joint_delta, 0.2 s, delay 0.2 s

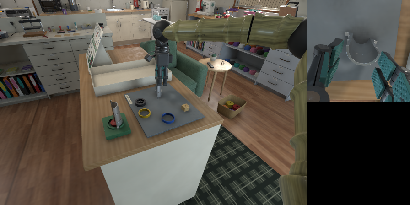R joints 122 38 61 91 115 83 -40, 786 -205 104, 1 0 -100, 100 -9 1, 59. Torso joints 469. Camera 111 -19 476, 78 -17 -60, -22 -98 0

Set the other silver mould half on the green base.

R496502497505496493503500
